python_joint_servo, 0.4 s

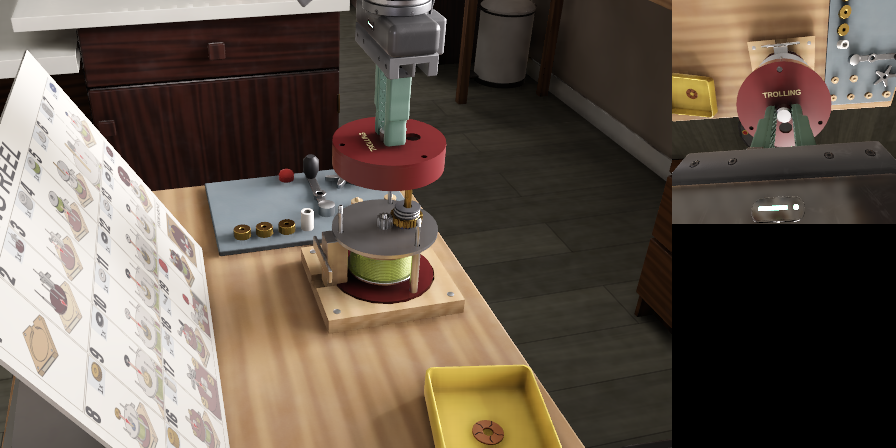R joints -20 37 79 0 64 -6, 569 121 197, 0 0 -100, 45 -89 0, 19. Torso joints 471. Camera 480 811 515, 17 -83 -53, -98 -21 1
arm.servo_j([-0.358, 0.641, 1.387, 0.001, 1.111, -0.109])
arm.gripper.move(0.019)
torso.move(0.471)

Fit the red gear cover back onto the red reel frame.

arm.servo_j([-0.356, 0.656, 1.394, 0.002, 1.090, -0.111])
arm.gripper.move(0.000)
